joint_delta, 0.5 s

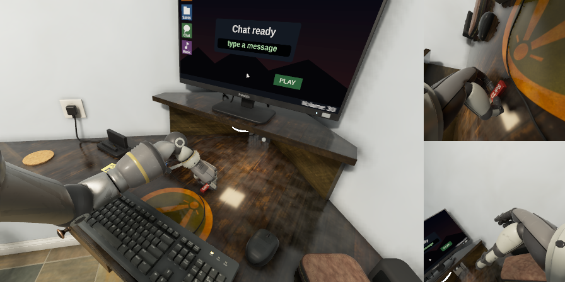R joints 35 26 -19 140 28 -42 90, 556 -28 1099, 27 96 -5, 94 -25 22, 81, tips 13 -10 103, 18 89 104, 3 90 105, -11 90 102, -24 88 86. L joints 22 32 34 86 59 -77 -85, 542 525 761, 26 26 -93, -70 72 0, 7, tips 14 -25 90, 15 -52 92, 5 -37 61, -8 -34 55, -18 -33 50. Torso joints 183. Camera 420 -1 1265, 20 84 -50, 98 -20 6

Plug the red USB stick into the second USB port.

L500500500500500500500493t502484492i503516491m500500494r500500496l500500497
